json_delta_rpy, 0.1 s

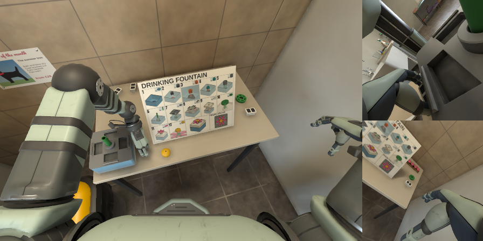R 342 -446 259, 0 0 -100, 100 0 0, 81, tips 13 -11 103, 20 89 104, 5 90 105, -8 34 56. L 403 178 28, 1 -1 -100, 89 46 0, 50, tips 13 -8 105, 20 -70 105, 5 -70 105, -8 -34 52. Base. Head 0 57. Camera 125 -1 699, 54 0 -84, 0 -100 0

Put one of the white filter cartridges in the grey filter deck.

{"left": {"position": {"x": 0.0, "y": -0.6, "z": 16.2}, "grip": 0.43, "ring": {"ring_x": 0.0, "ring_y": 0.0, "ring_z": -1.5}}}
